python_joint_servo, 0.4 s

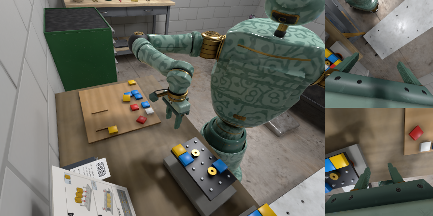R joints 101 63 -88 125 127 -111 -45, 418 -266 138, 0 0 -100, -60 -80 -1, 50. L joints 104 58 -71 94 -145 146 159, 506 355 257, 0 0 -100, 0 100 0, 110. Torso joints 259. Base. Camera 882 -148 625, -70 -25 -67, -40 91 7
right.servo_j([1.761, 1.104, -1.534, 2.182, 2.221, -1.944, -0.790])
right.gripper.move(0.050)
left.servo_j([1.822, 1.018, -1.237, 1.647, -2.528, 2.547, 2.767])
left.gripper.move(0.110)
torso.move(0.259)
base.move(0.000, 0.000, 0.000)

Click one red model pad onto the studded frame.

right.servo_j([1.661, 1.459, -1.501, 2.257, 2.148, -1.885, -1.068])
left.servo_j([1.823, 1.018, -1.238, 1.646, -2.529, 2.546, 2.767])
